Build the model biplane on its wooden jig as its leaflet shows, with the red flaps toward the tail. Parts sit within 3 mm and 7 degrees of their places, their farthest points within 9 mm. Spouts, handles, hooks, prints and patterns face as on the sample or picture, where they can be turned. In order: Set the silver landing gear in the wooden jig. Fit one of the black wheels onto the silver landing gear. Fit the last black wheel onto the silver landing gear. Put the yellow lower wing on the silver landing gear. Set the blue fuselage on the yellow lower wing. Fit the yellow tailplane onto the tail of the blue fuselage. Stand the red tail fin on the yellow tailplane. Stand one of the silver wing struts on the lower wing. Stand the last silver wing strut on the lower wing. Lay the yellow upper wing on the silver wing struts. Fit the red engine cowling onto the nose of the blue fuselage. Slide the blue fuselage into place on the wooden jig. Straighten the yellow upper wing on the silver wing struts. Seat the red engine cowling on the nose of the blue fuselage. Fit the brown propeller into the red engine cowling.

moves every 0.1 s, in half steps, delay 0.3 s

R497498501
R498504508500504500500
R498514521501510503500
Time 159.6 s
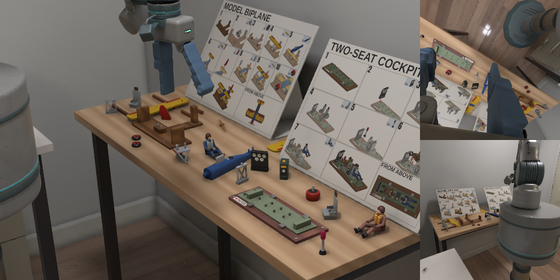C523 R479614582500600500424500565090e418478590

R499526538501520507500
R501536550501532512500
R501544559502544514500
R500546565502554517500
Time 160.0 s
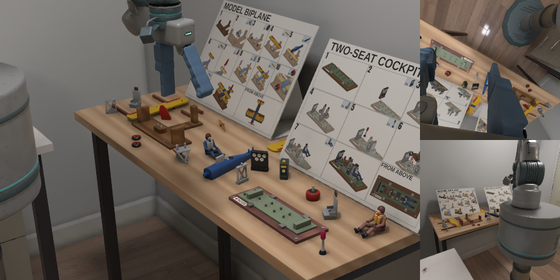C523 R479617585499600501428499569090e419479591

R500546565503558520500
R499544563503560520460
R501542559503562520500
R499538558503562520500
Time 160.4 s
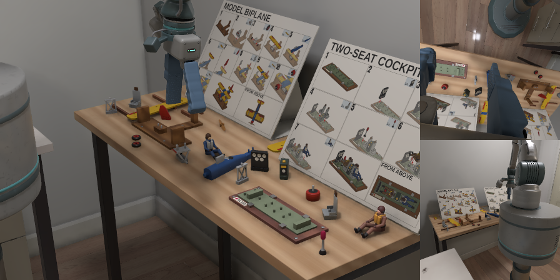C523 R480626598487599504456491589090e430486595

R500538556503560520500
R500538556503560520500
R502538557503560520500
R502540557503562520500
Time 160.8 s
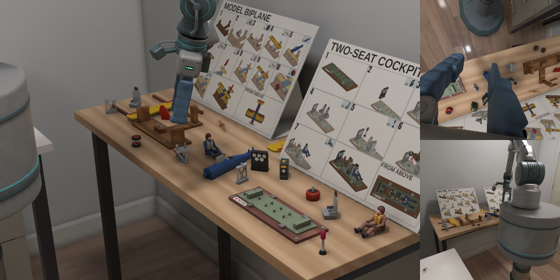C523 R481636611476596514502486599050e440496599

R501542559503562520500
R502542562502560519500
R503544564502558519500
R503548567502556517500
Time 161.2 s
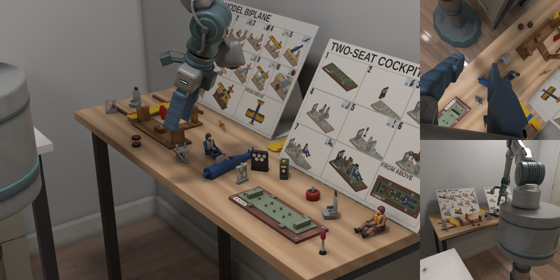C523 R482645624470591528547488587050e448506601

R504550563503550515500
R503548556503540511500
R501542546502526505500
R497536532501512503500
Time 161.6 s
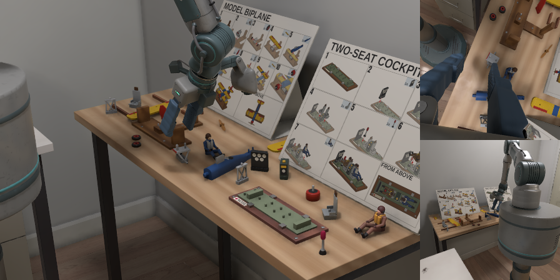C523 R483655638472587541580497560050e454516605

R497524519
R496510507
hold
hold
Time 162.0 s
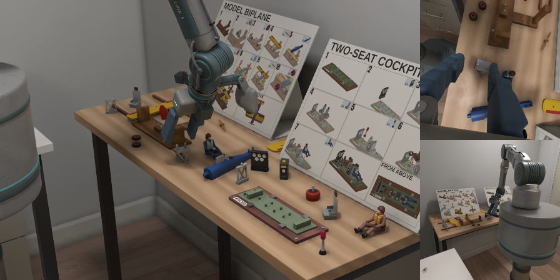C523 R484663646475585547589501546050e458525609

hold
hold
hold
R496494498
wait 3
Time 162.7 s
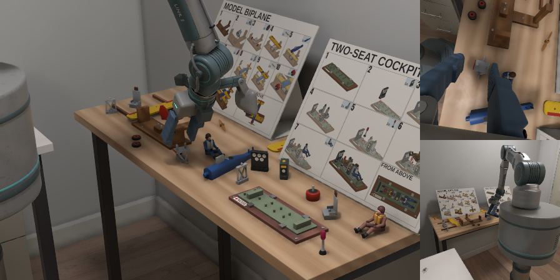C523 R484665647475585547589501546050e458526610

R497502501
R496510503501502498500
R497522505
R496530507501502498500
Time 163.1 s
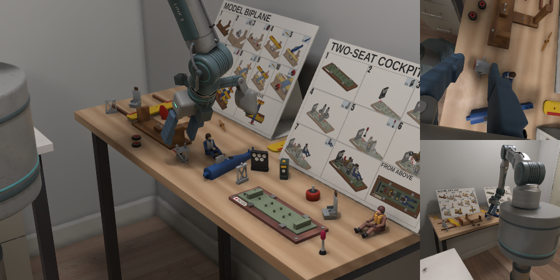C523 R484665647475585547589501546050e458526610

R495532509
R494528508
R495522506
R495516504
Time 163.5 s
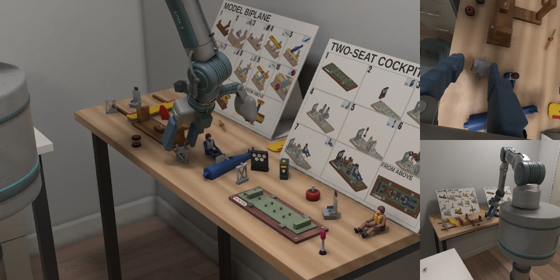C523 R484670648476585548589500545050e459529611

R495510504
R496506503
R496502500
R494500499
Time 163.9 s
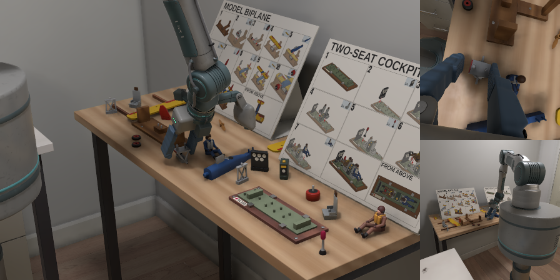C523 R483675649476585548589500545050e461534612

hold
hold
R498496499500500500483
hold
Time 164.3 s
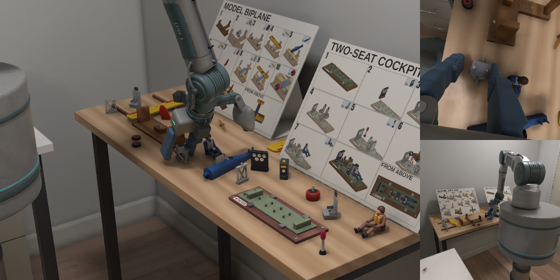C523 R483676650476585548589499545050e461535612

hold
hold
hold
hold
R496494500500500500496
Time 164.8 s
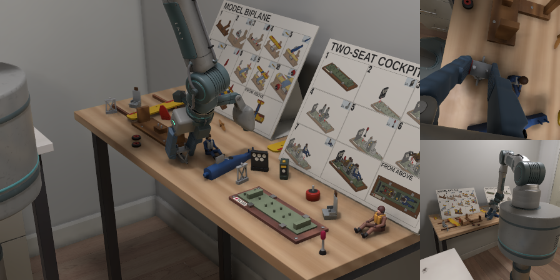C523 R483676649476585548589500545036e461535612

R496488500
R497480501
R497472501
R496462503
R494454508
R489444526500498500500
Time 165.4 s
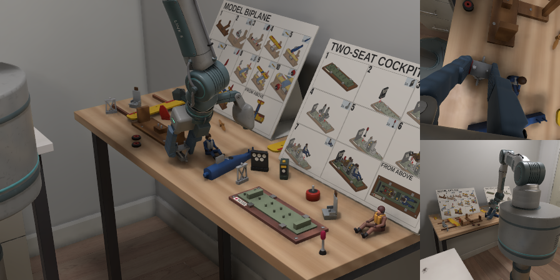C523 R483674650476585548589500545036e460533612

R478440547500496500500
R469442572500494500500
R462450586500492500500
R459466596500490500500
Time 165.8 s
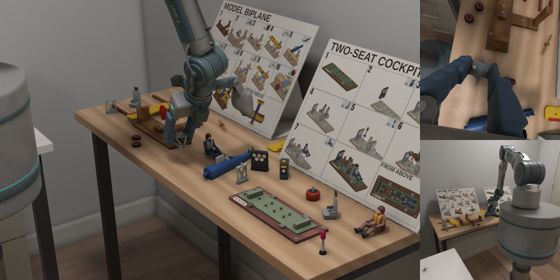C523 R482665652476585548589499545036e457525613

R457484600502492501500
R459504600502492501500
R461520592503492499500
R468534574
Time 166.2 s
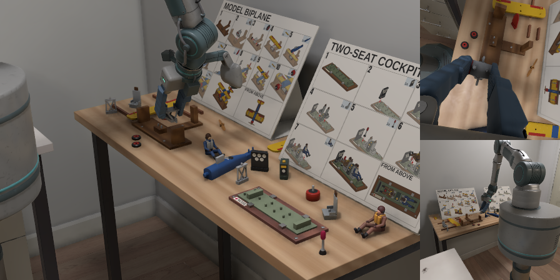C523 R474655669474585546586500550036e450517625

R477542553503498499500
R485542528
R493534510500500500500
R497518501
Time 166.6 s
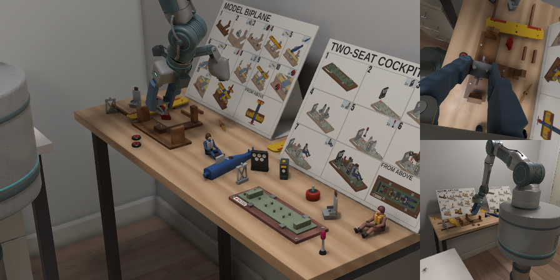C523 R467659689471585544584499555036e446521639

hold
hold
hold
R497500501
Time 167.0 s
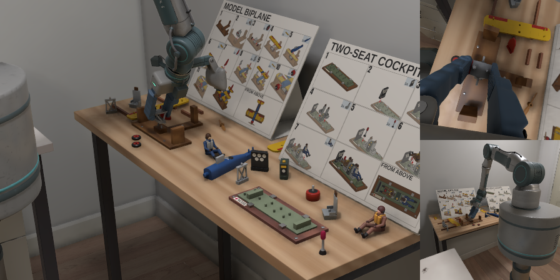C523 R465667693471584545583500555036e448527643

R497504501
R496506500
R496504500
R496502498
R498504499
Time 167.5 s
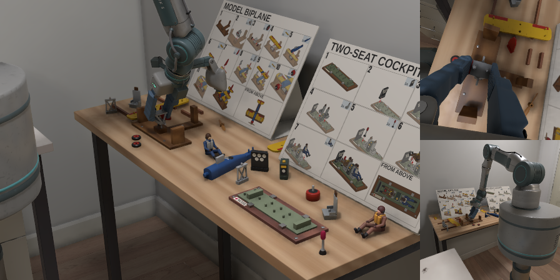C523 R465667693471585545583500555036e448528643

R498504499
R497504501
R497504501
R497506501
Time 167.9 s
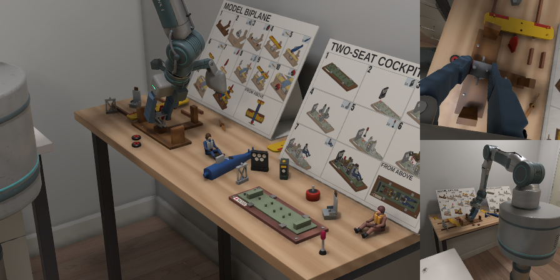C523 R465669693471585545583499555036e448529643

hold
R497500501
R497500501501500498500
hold
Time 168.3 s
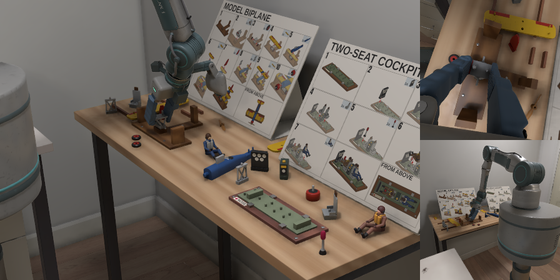C523 R465670693471585545583500555036e449531644

hold
R497498501
R497498501500500500512
hold
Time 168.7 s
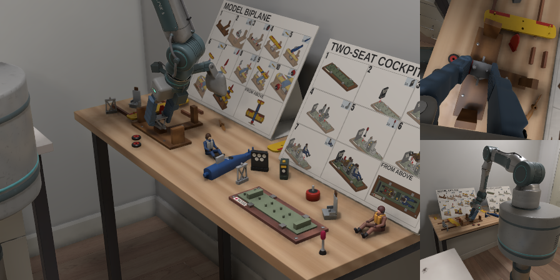C523 R465671693471584545583499555036e449531644

hold
hold
R496496498
hold
hold
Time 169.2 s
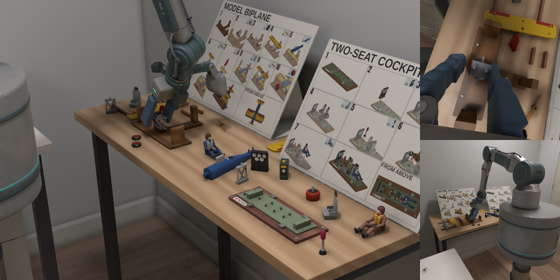C523 R465671693471584545583500555048e449531644

hold
R500496500
R502492501
R504482497
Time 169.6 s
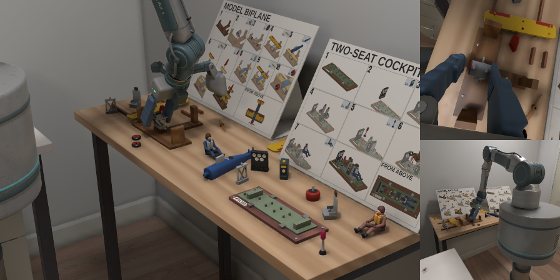C523 R465671693471584545583499555048e449531644

R503472495
R501458489503500499500
R498450486504504500500
R485444481512512502500
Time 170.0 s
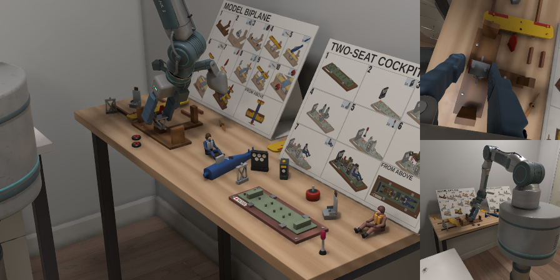C523 R466668693471584545583499555048e448530643

R470444475525520504484
R452458466536530505500
R444480460543536509500
R444510460546538508500
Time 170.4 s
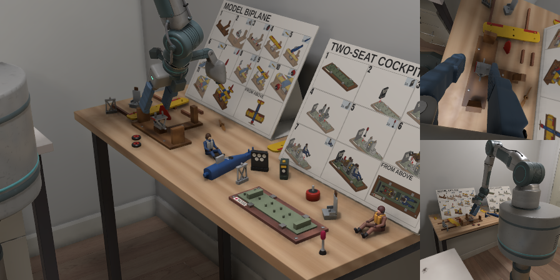C523 R465658690473581552587496550048e447521639

R453532464544536507500
R464548474537532506500
R472554485529524504500
R481548502517514502500
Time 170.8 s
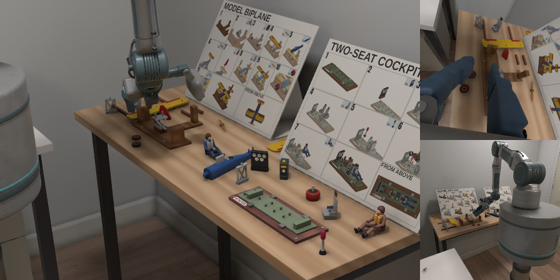C523 R454656681488560579597489524032e452522628

R489536512
R494520512
hold
hold
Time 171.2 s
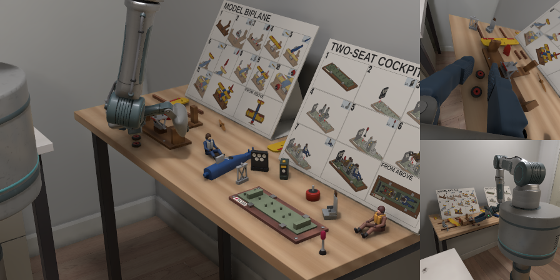C523 R450667679499545590599488507032e461544623

hold
R500506504
R502516510
R502522514
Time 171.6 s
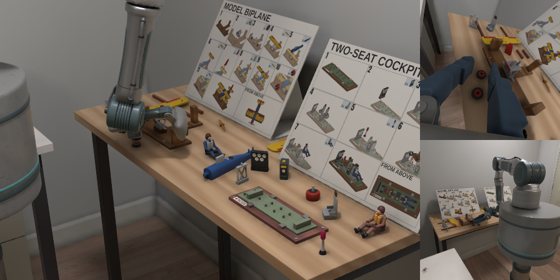C523 R450669680499545589599488507032e461547625

R501522516
R498518512
R497514510500500500497
R496508507
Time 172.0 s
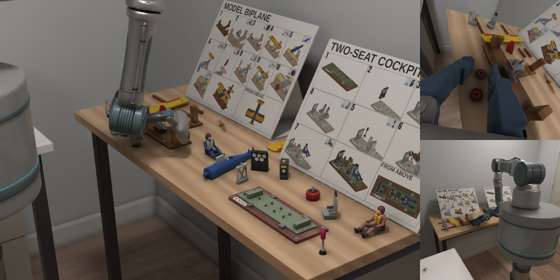C523 R451673683499545589599489507032e461550627

R495504504
R496502503
R496502500
hold
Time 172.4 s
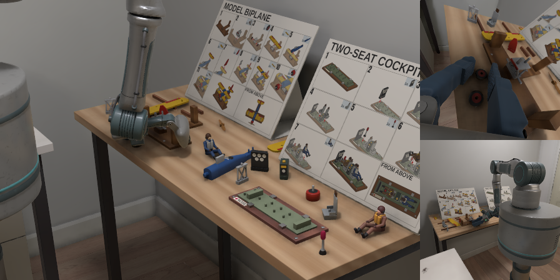C523 R451676685499545589599489507029e461554629

hold
R497502501500500500490
hold
hold
R500500500499500497500
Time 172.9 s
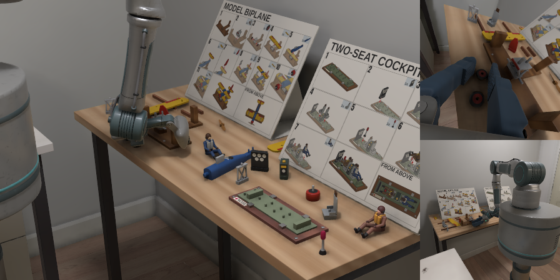C523 R450676685499545590599489507029e461554630

hold
R498500499501500498495
hold
hold
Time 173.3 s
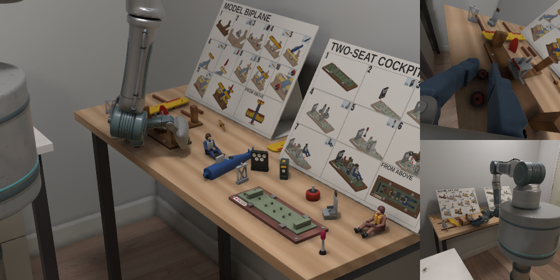C523 R450676685499545590599489507022e461554630

R498496499498500499500
R498492499
R498482499
R496472498
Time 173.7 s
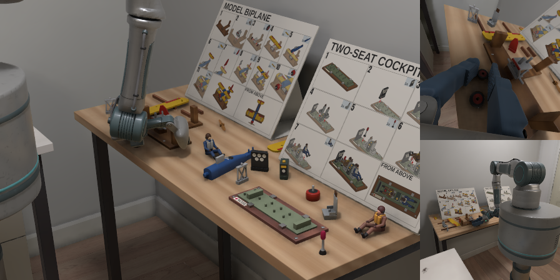C523 R450676685499544590599489507022e461555630

R497460501
R497450501
R497440501501498503500
R496438503502494505500
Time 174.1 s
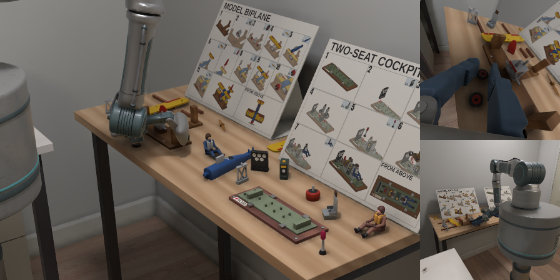C523 R450673685499545589599488507022e460551630

R495446504502488514500
R495456506500480522500
R493462510493468526500
R492466512485460524500
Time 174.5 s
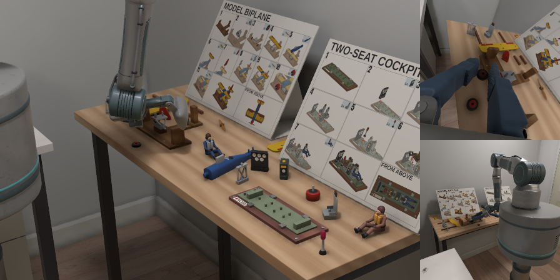C523 R450664685498545589599490508022e458540629

R493470514475456518500
R495476513464456513500
R497484514458458503500
R500490513454460494500
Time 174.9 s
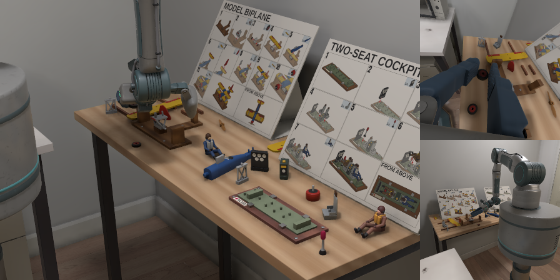C523 R449654687470546584595509529022e456531628

R500494513450466488500
R502496513448470482500
R505500512449474476500
R507504513450476470500
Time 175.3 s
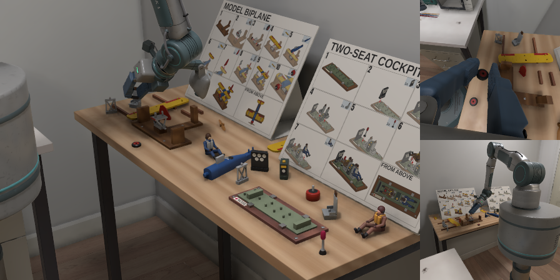C523 R448651690448561559583523550022e448523637

R509506514453480464500
R509508514455484461500
R509512514460486456500
R512514515462488451500
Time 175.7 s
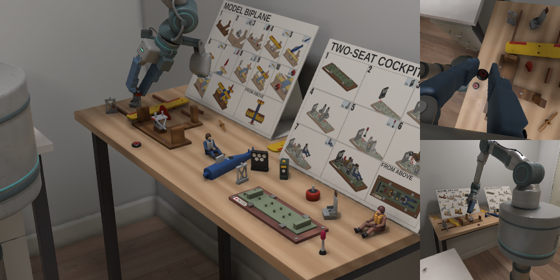C523 R450651693451586516576533557022e438518650

R513518514469488448500
R513524514474488446500
R511530513480488447500
R511534510487490451500
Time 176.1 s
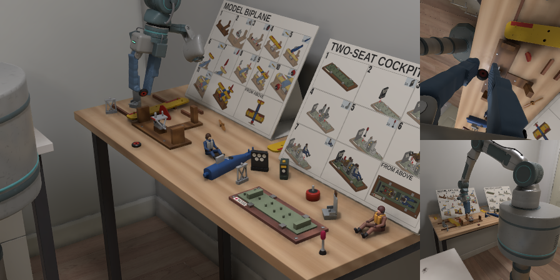C523 R453653697480597484579525555022e426517663

R508536506494490459500
R506542501499492468500
R503552499498494481500
R499560497499498493500
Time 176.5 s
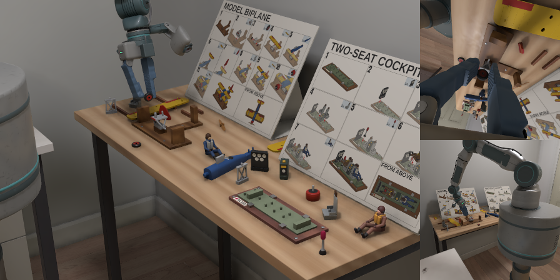C523 R456659701519593470580503559022e415521674

R500556496
R500542496
R500522496
hold
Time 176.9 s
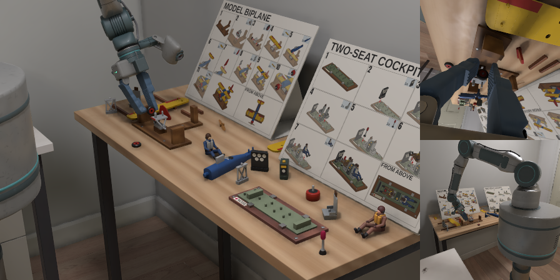C523 R457670702535589470577491563022e412531680

hold
hold
hold
R500498496
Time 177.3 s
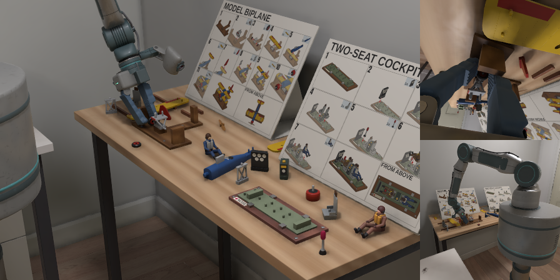C523 R457676702534589470577491563022e413536682

hold
R500498496
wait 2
R503498495
R505498491502498501500
R506498489
R505498491
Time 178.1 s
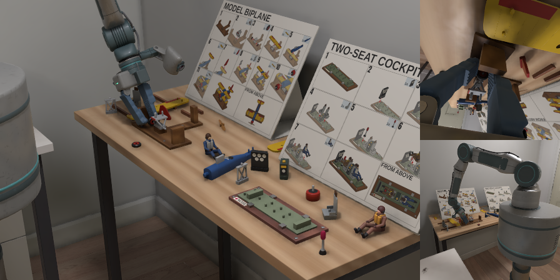C523 R457676701534589470577491563022e413535681

R505498491
R503498490
R505498487
R506498489
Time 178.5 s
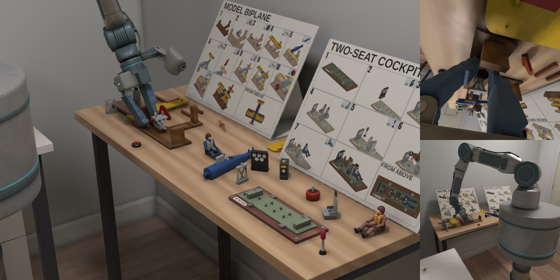C523 R458676700534589471577491563022e414535681

R505498491
R505498491
hold
hold
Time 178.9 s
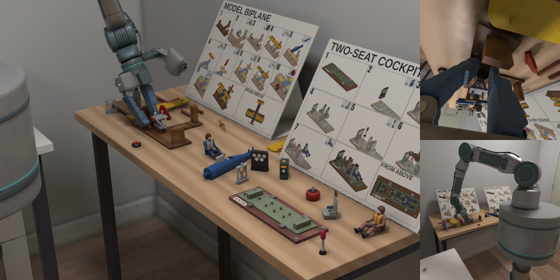C523 R459676698534589471577491563022e415534680

hold
hold
hold
R501498498500500500512
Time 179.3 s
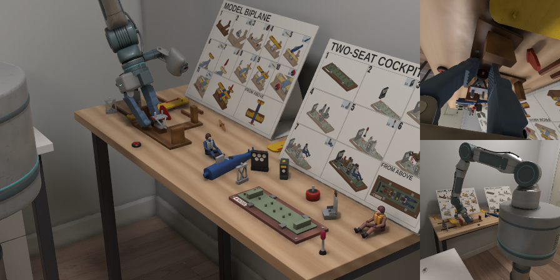C523 R460676697534589471577491563022e415534679

hold
hold
hold
hold
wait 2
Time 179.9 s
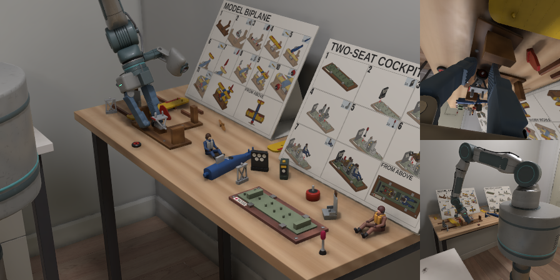C523 R460676697534589470577491563035e416534680

hold
R501496498
R502492501
R499482502
R496472503
R495458502
R494450499500498500500
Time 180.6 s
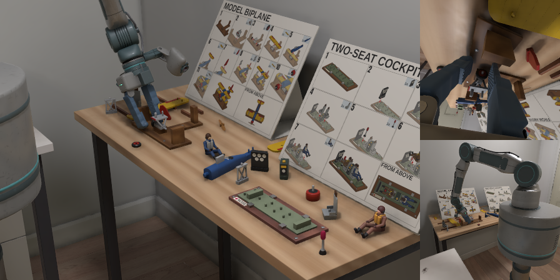C523 R460676698534589471577491563034e416534679

R491448495495490502500
R489454490487480504500
R485466481479468510500
R482480477474460511500
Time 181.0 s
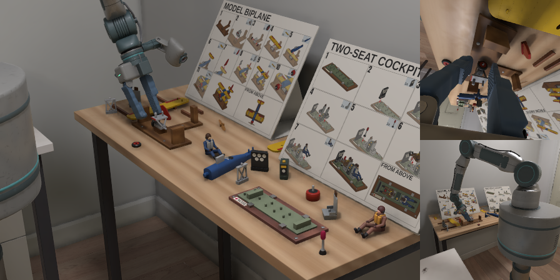C523 R460669698534589471577491563034e414528678

R481490472468454513500
R481494472468452515500
R480496469467452516500
R483498468465450516500
